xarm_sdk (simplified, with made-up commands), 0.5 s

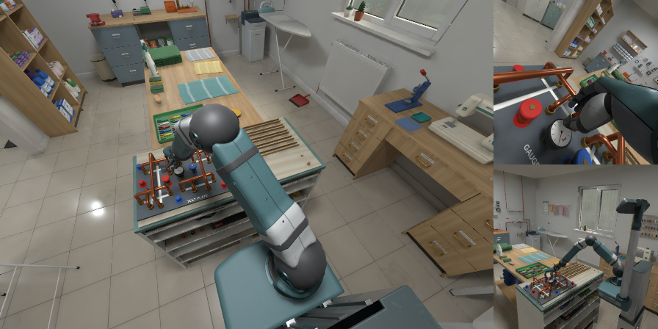R 654 276 103, 12 9 -99, 93 35 14, 22, tips 15 29 125, 24 65 126, 6 66 125. Base. Head -21 51. Camera 11 146 792, 58 -22 -78, -35 -94 0
arm.set_servo_cartesian([653.8, 275.5, 103.0, 171.8, -2.4, 111.1])
arm.set_gripper_position(193)
arm.move_thumb(15.3, 28.7, 124.8)
arm.move_index(23.7, 65.1, 125.7)
arm.move_middle(6.3, 65.9, 125.1)
base.move(0.0, 0.0, 0.0)
head.move(-20.6, 51.4)

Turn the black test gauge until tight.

arm.set_servo_cartesian([654.3, 269.5, 91.8, 171.8, 0.0, 113.2])
arm.set_gripper_position(85)
arm.move_thumb(15.9, 37.5, 122.3)
arm.move_index(23.2, 59.1, 124.0)
arm.move_middle(6.3, 60.6, 123.8)
base.move(0.2, 0.0, 0.0)
